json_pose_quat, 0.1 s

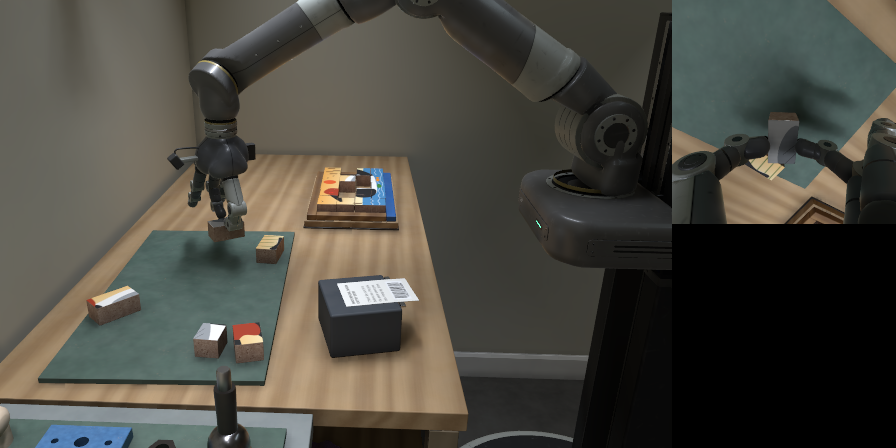R 732 -53 90, 3 -3 -100, 53 -85 4, 29, tips 0 -29 158, 30 116 164, 0 23 160, -30 115 165. Base. Camera 457 1046 527, 5 -93 -37, -100 -5 0
{"arm": {"position": [0.732, -0.053, 0.090], "rotation": [0.020, 0.961, 0.277, 0.008], "gripper": 0.029, "thumb": [0.000, -0.029, 0.158], "index": [0.030, 0.116, 0.164], "middle": [0.000, 0.023, 0.160], "ring": [-0.030, 0.115, 0.165]}, "base": [0.000, 0.000, 0.000]}

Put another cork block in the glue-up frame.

{"arm": {"position": [0.705, -0.091, 0.098], "rotation": [0.009, 0.945, 0.327, 0.002], "gripper": 0.014, "thumb": [0.000, -0.027, 0.157], "index": [0.030, 0.120, 0.161], "middle": [0.000, 0.021, 0.159], "ring": [-0.030, 0.120, 0.160]}}
